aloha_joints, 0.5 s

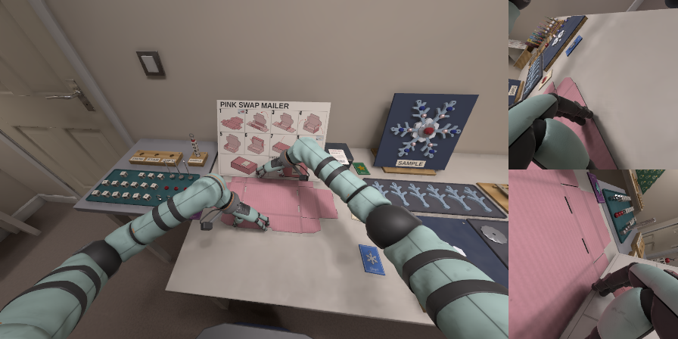R joints 72 18 -40 51 97 -71 -54, 652 0 30, 34 3 -94, -9 100 0, 81, tips 13 -11 103, 18 86 105, 3 90 106. L joints 44 37 -38 108 95 -86 -10, 437 59 12, 5 -2 -100, 0 100 -2, 81, tips 13 11 103, 18 -90 104, 2 -93 105. Torso joints 193. Base. Camera 180 10 534, 70 8 -71, 10 -99 -2
[0.760, 0.652, -0.657, 1.892, 1.660, -1.499, -0.178, 1.00, 0.013, 0.011, 0.103, 0.018, -0.090, 0.104, 0.002, -0.093, 0.105, 1.256, 0.322, -0.696, 0.883, 1.685, -1.238, -0.950, 1.00, 0.013, -0.011, 0.103, 0.018, 0.086, 0.105, 0.003, 0.090, 0.106, 0.193, 0.000, 0.000, 0.000]

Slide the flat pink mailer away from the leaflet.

[0.633, 0.702, -0.695, 2.151, 1.557, -1.525, -0.011, 0.89, 0.016, 0.007, 0.104, 0.018, -0.089, 0.104, 0.008, -0.082, 0.107, 1.258, 0.324, -0.696, 0.888, 1.684, -1.240, -0.944, 1.00, 0.013, -0.010, 0.104, 0.018, 0.089, 0.104, 0.003, 0.089, 0.106, 0.192, 0.000, 0.000, 0.000]
